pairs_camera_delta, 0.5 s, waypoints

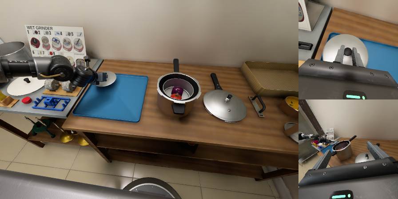R 435 -3 324, -61 -56 57, 80 -41 45, 110. L -277 -142 734, 10 -20 97, 99 10 -8, 24. Base. Head 8 49. Camera 520, 0 -65 -76

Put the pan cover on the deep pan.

R: position x=+0 y=+0 z=+0 | L: position x=+0 y=-9 z=-11 rotation rx=+0.0 ry=-0.1 rz=+0.0 grip=-24 | base forward=+0 left=+0 turn_left=+0.0
